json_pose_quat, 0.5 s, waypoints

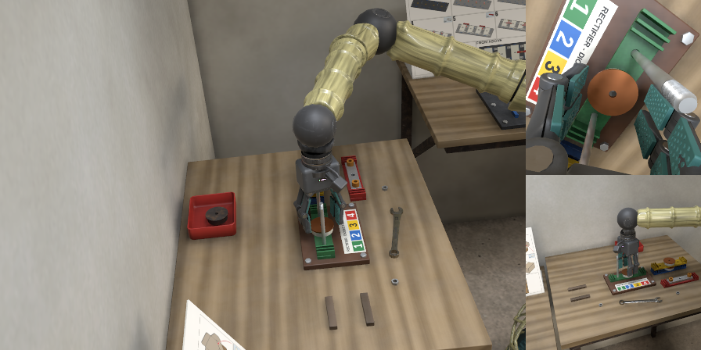R 751 -137 61, 1 0 -100, 100 4 1, 62. Camera 1057 947 951, -14 -82 -56, -96 24 -11
{"arm": {"position": [0.751, -0.137, 0.061], "rotation": [0.003, 0.692, 0.722, 0.003], "gripper": 0.062}}

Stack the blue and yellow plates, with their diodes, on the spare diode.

{"arm": {"position": [0.747, -0.148, 0.164], "rotation": [0.002, 0.695, 0.719, 0.003]}}
